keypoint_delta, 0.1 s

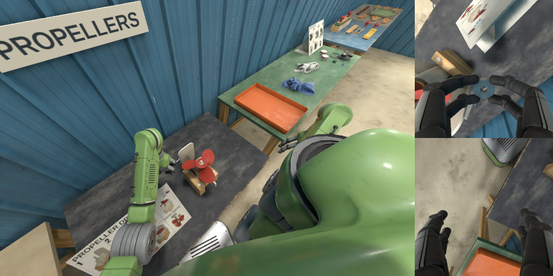R 429 597 349, 0 100 0, -95 0 32, 126, tips 18 -74 147, 18 74 147, -18 74 147, -18 -74 147. L -212 668 292, -1 100 0, -100 -1 6, 15, tips 18 16 130, 18 -15 131, -18 -14 130, -18 15 131. Base. Camera 935, 0 81 59, 100 0 0

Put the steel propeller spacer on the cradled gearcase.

R500500500500500500500500500 L549483517516500499487499503t500496498i500508497m500507496r500491495 B500500500
